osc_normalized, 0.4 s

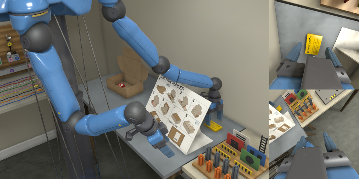R 539 -71 1095, 29 44 -85, 72 -69 -11, 63. L 499 507 850, 8 -7 -99, -33 -94 4, 84. Base. Camera 956 -770 1803, -54 68 -49, 80 60 -6

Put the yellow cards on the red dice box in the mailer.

[0.000, 0.000, 0.000, 0.000, 0.000, 0.000, -0.34, -0.002, -0.002, -0.177, 0.000, 0.000, 0.000, -0.80, 0.000, 0.000, 0.000]
